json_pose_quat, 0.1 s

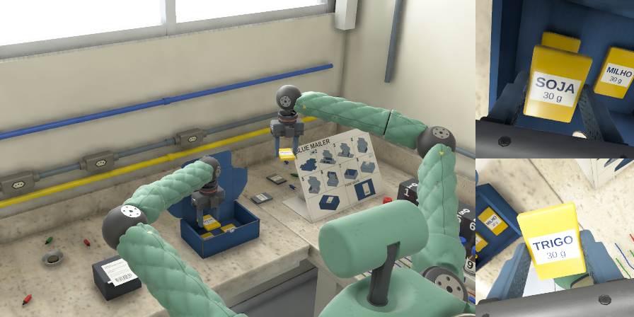R 831 -376 311, 0 0 -100, -42 -91 0, 54. L 883 -77 97, 0 0 -100, 0 -100 0, 54. Base. Camera -460 704 1121, 74 -50 -45, -56 -83 1
{"right": {"position": [0.831, -0.376, 0.311], "rotation": [0.002, 0.976, -0.216, 0.001], "gripper": 0.054}, "left": {"position": [0.883, -0.077, 0.097], "rotation": [0.002, -1.000, -0.002, -0.001], "gripper": 0.054}, "base": [0.000, 0.000, 0.000]}

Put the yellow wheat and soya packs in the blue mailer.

{"right": {"position": [0.831, -0.376, 0.313], "gripper": 0.050}, "left": {"position": [0.883, -0.078, 0.075], "gripper": 0.050}}
